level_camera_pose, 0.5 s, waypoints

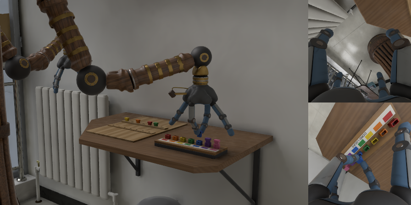R 176 346 1400, 0 100 1, 64 -1 77, 11, tips 0 -15 179, 135 0 166, 0 16 179, -137 0 165. L -455 257 1986, 0 100 0, 88 0 -48, 195, tips 0 110 179, 110 0 179, 0 -110 179, -110 0 179. Camera 432, 0 17 99, 100 0 0
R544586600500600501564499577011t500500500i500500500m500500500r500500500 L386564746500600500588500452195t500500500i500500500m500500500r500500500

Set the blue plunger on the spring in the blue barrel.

R544588600501600501564499577000t500502499i505500496m500495497 L386564747
